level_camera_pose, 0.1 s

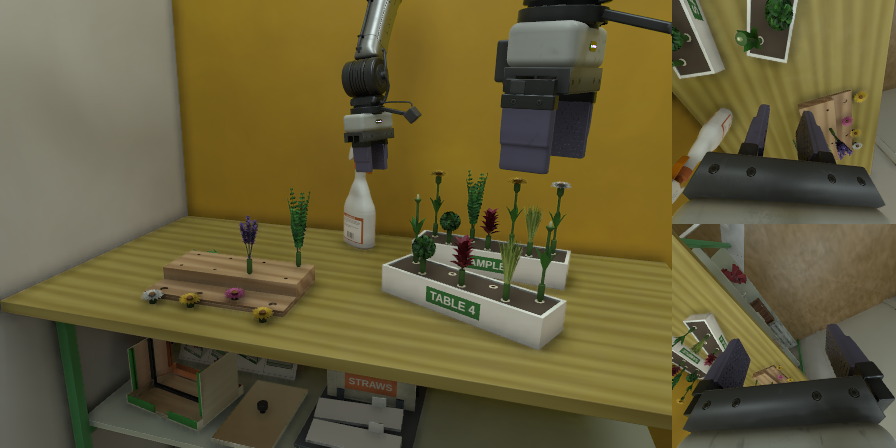R 187 67 464, 0 100 0, -63 0 -78, 94. L 74 187 1062, 9 99 -8, -71 1 -70, 35. Base. Camera 454, 0 28 96, 100 -1 0
R547517366500600500437500422094 L519547516509599492429501430035 B500500500

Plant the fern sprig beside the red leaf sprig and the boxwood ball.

L505548516505600494422500438064
